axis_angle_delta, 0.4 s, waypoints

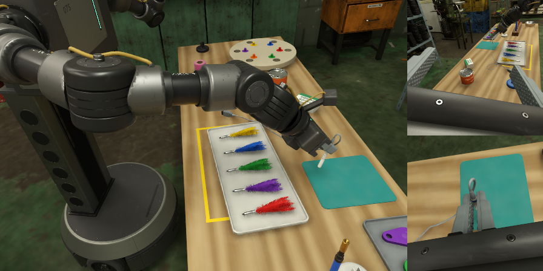R 797 -274 874, 68 25 -69, 34 -94 0, 7. L 456 339 1087, 62 -78 -7, -75 -57 -33, 110. Base. Camera 624 -804 1337, -16 76 -64, 99 15 -7

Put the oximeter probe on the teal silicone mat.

right position: 1.5 0.7 -3.3; rotation: -0.16 0.20 -0.97 0.5; gripper: 0.8
left position: 0.0 0.0 0.0
base: 0.0 0.0 0.0
